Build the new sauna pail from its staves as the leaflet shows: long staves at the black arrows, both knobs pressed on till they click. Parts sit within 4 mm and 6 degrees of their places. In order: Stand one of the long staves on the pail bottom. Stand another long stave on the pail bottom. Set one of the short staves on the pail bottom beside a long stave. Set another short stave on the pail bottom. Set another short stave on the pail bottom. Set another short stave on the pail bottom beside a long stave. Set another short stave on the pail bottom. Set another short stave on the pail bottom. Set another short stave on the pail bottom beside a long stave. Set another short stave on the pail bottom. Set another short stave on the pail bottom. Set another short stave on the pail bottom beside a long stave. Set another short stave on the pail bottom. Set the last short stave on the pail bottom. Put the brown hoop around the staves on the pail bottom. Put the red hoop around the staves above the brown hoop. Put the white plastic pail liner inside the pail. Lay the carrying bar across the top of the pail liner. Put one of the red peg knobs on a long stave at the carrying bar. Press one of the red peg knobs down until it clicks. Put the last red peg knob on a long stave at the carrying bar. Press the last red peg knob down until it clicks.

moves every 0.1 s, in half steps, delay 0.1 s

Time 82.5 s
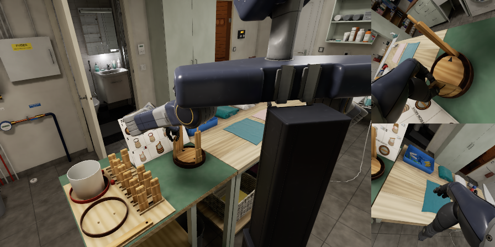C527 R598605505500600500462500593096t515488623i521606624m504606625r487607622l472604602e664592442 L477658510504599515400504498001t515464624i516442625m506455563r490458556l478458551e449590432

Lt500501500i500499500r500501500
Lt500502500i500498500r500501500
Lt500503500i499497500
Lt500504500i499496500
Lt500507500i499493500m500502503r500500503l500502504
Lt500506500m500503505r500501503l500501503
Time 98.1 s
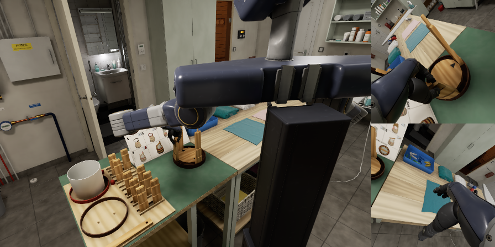C527 R598605506500600500462500593096t515488623i521606624m504606625r487607622l472604602e664592442 L480656502502600503410503457002t516466624i516444626m507455563r490457556l478458551e439584420

hold
hold
hold
L500490496
L495482492499500497500
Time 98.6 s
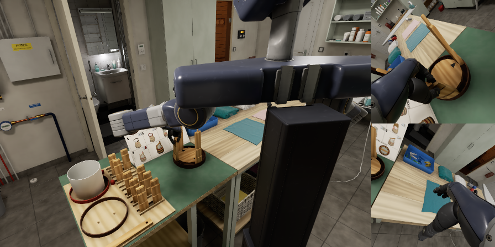C527 R598605505500600500462500593096t515488623i521606624m504606625r487607622l472604602e664592442 L480656502502600503410503457002t516466624i516444626m507455563r490457556l478458551e439584420

L486486489503498492500
L481492485506498487500
L479494484506500487500
L479494484506500487500
L481494485506500487500
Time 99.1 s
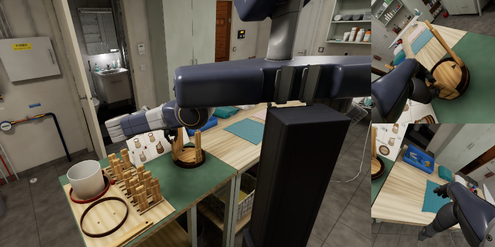C527 R598605505500600500462500593096t515488623i521606624m504606625r487607622l472604602e664592442 L476653499511599507411513456002t516466624i516444626m507455563r490457556l478458551e438586414

L484496485505500489500
L489496491
L499498494501500498500
hold
hold
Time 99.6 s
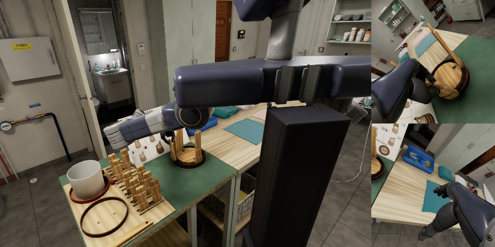C527 R598605505500600500462500593096t515488623i521606624m504606625r487607622l472604602e664592442 L473652497518598510412520457002t516466624i516444626m507455563r490457556l478458551e438590409

L508498503502500497500
L515498507502500494500
L516502508
L514504509
L510504506e503498514
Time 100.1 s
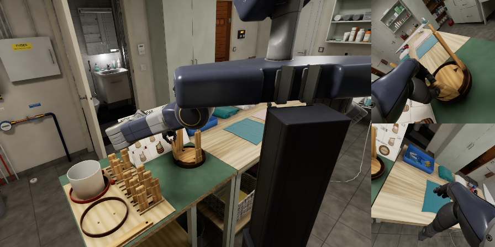C527 R598605505500600500462500593096t515488623i521606624m504606625r487607622l472604602e664592442 L475653499520597510413523457002t515466624i516444626m507455563r490457556l478458551e439591411

L503504502e502496508
L501504498
L499504497
L495502497
L493502496
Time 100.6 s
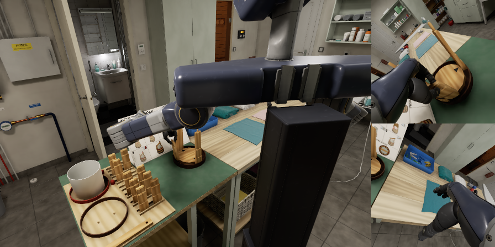C527 R598605505500600500462500593096t515488623i521606624m504606625r487607622l472604602e664592442 L476654500520597510413523457002t516466624i516444626m507455563r490457556l478458551e440591412

L492504495
L492504495
L499504497500500504500
L509506501497500508500
L519506507494500513500
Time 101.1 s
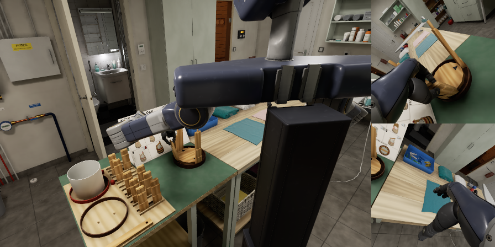C527 R598605505500600500462500593096t515488623i521606624m504606625r487607622l472604602e664592442 L474655499518598510412521457002t515467624i516444625m507455563r490457556l478458551e440591412

L526506512492500516500
L527506513491500518500
L527506510492500516500e503470537
L516502505495500511500e501478524
hold
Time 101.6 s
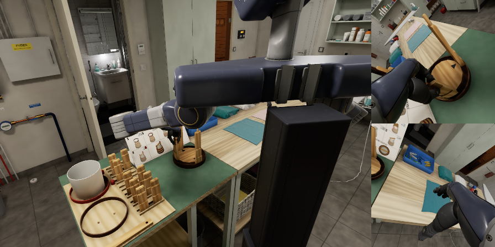C527 R598605506500600500462500593096t515488623i521606624m504606625r487607622l472604602e664592442 L480657502504600503410505456002t516466624i516444625m507455563r490457556l478458551e440585419

hold
L499502497
Lt499492498i501508497
L499494497
L496488495501500498500
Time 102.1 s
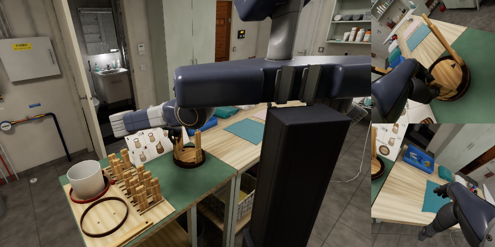C527 R598605505500600500462500593096t515488623i521606624m504606625r487607622l472604602e664592442 L480656502503600502410504456002t515467624i516444625m507455563r490457556l478458551e440584420

L490490489504500493500
L485494483506500490500t501491498
L480498480508498491500
L480500480509498489500
L481500481509500489500
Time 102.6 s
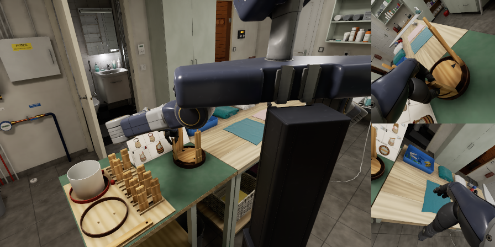C527 R598605505500600500462500593096t515488623i521606624m504606625r487607622l472604602e664592442 L477655500509599507411511455002t514467624i516444625m507455563r490457556l478458551e438587414

L482500484506500490500
L490500489
L497500493501500498500
hold
L501498498
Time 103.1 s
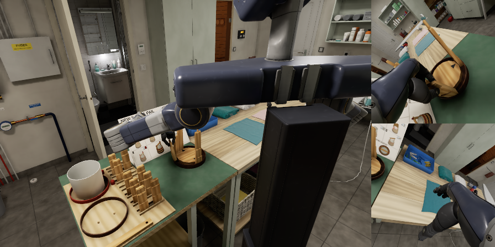C527 R598605506500600500462500593096t515488623i521606624m504606625r487607622l472604602e664592442 L473656497516598512412520456002t514466624i516444625m507455563r490457556l478458551e439592408

hold
L515498502498498503500t502491498e496486510
L532496506496494510500
L542496508494492513500
L546496510494492513500
L546494510495492511500
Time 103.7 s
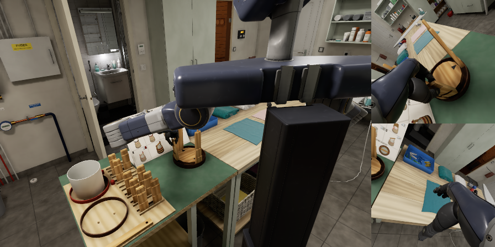C527 R598605505500600500462500593096t515488623i521606624m504606625r487607622l472604602e664592442 L479655498510599509413513452002t515466624i516444625m507455563r490457556l478458551e438588410

L544496509494492510500e501468536
L540498509494492510500
L535502508495494508500
L523508505498496506500
L507512500t502492498i501507498
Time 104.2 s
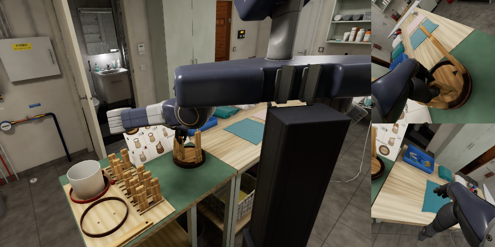C527 R598605505500600500462500593096t515488623i521606624m504606625r487607622l472604602e664592442 L489655501500600504416502446002t515466624i516444625m507455563r490457556l478458551e438580420

L500510496500500500500t501497499i501503499
Lt500501500i500499500
Lt500502500i500498500
Lt500504500i499497500
Lt500504500i499497500
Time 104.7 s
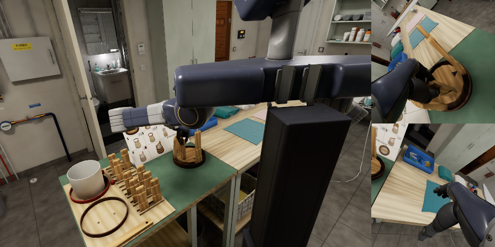C527 R598605505500600500462500593096t515488623i521606624m504606625r487607622l472604602e664592442 L491657501498600503417500445004t515468624i516442626m507455563r490457556l478458551e439581420

L501500498t500508500i499491500m500502503r500502503l500501503
Lt500505500m500503505r501503504
Lt501502500i500494500m500501507r500502507l501502506
Lm500500504r500501505l501501503
Lt500499500m500500503r500500504
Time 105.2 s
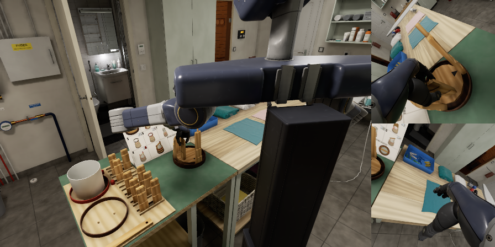C527 R598605505500600500462500593096t515488623i521606624m504606625r487607622l472604602e664592442 L491658501498600503416500445015t515475624i515433626m507458568r490460560l478460554e439581420

L501488498m500500502l500500502
L501474498r500500502
L499466497m499500502r500500502e495476504
L499464497m499500502l500500502
L501466498m500500502
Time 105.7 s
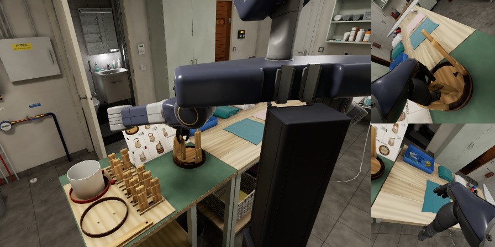C527 R598605506500600500462500593096t515488623i521606624m504606625r487607622l472604602e664592442 L491653501498600503416500445014t515474624i515432626m507458571r490460565l478460558e438578420

L501468498m500499502
L499478497
hold
L501498498
hold
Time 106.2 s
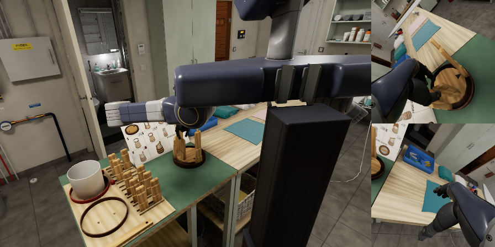C527 R598605505500600500462500593096t515488623i521606624m504606625r487607622l472604602e664592442 L491647501498600503416500445014t515474624i515432626m506457574r490460566l478460559e437574420

hold
L500502500498504499500
L499506502497510498500
L501512503496512500500
L501514503497512498500
L502522501498508499500
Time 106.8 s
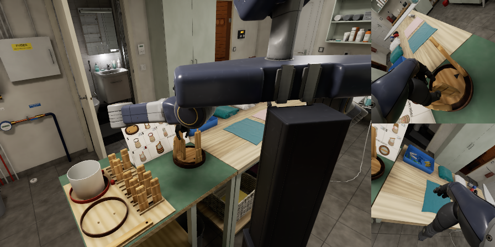C527 R598605505500600500462500593096t515488623i521606624m504606625r487607622l472604602e664592442 L490648502499600501413500450014t515474624i515432626m506457574r490460566l478460559e438577422

L501530498e510518514
L499522497500502500500e506508509
L500508496
L501500498
Lt500497500i499504500
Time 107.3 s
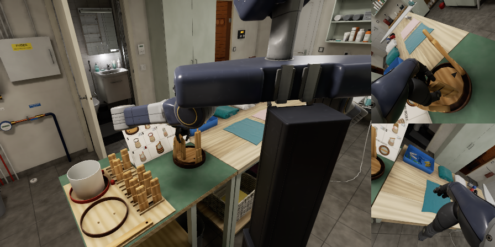C527 R598605505500600500462500593096t515488623i521606624m504606625r487607622l472604602e664592442 L491654502500600500411500454014t515474624i515432626m506457574r490460566l478460559e440580424

Lt500495500i500506500
Lt500495500i500507500
Lt500495500i501507500
Lt500496500i501507500
Lt500496500i501507500
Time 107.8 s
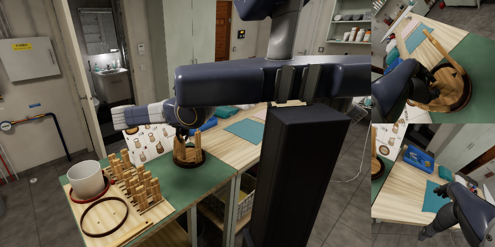C527 R598605505500600500462500593096t515488623i521606624m504606625r487607622l472604602e664592442 L491654502500600500411500454006t515469624i515439626m506457574r490460566l478460559e440580424

Lt500495500i501507500
Lt500497499i500505498
Lt501493497i501508496m500500498r500500498l501500499
Lt501491497i501509496m500500497r500500497l501500497
Lt501489497i501509497m500500497
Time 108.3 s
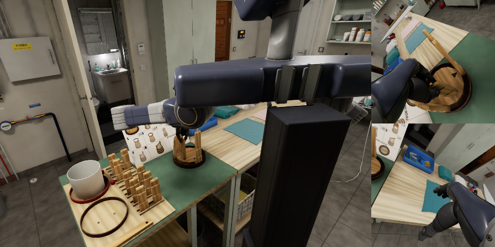C527 R598605505500600500462500593096t515488623i521606624m504606625r487607622l472604602e664592442 L491654502500600500411500454002t515467624i516444626m506457573r490460565l479460559e440580424

L492490495501500498500m500500497r500500497
L482478491503500495500i502510497m500500497r500500497l501500498
L468480487505500492500m500500497l501499498
L455492481505502489500t501491498m500500497r500500497l500499498
L449500480506502487500
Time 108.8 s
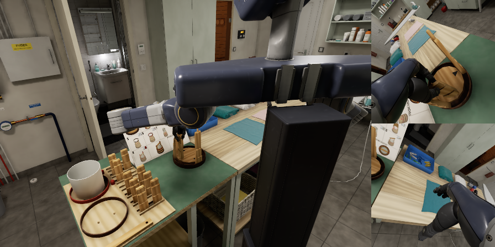C527 R598605505500600500462500593096t515488623i521606624m504606625r487607622l472604602e664592442 L485651501505600503411506454001t515466624i516444626m506456568r490460561l479460555e438581419

L448502481507502485500t501491497m500500497r500499497l500500498e497524467
L451502483506502487500
L460504484506502490500m500500497r500499498l500499498
L476504489504502493500
L492500495
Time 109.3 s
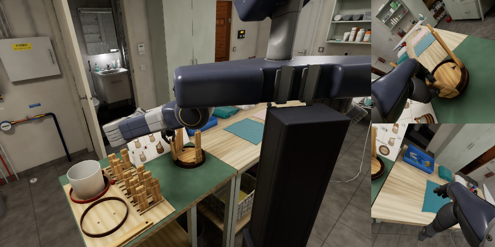C527 R598605505500600500462500593096t515488623i521606624m504606625r487607622l472604602e664592442 L473652497517598509412519456001t515466624i517444626m506456564r490459557l479459552e437588410

Lm500499499r499499499l500499499
hold
hold
L508500503501498498500t502491498r500498499
L515500507502496497500
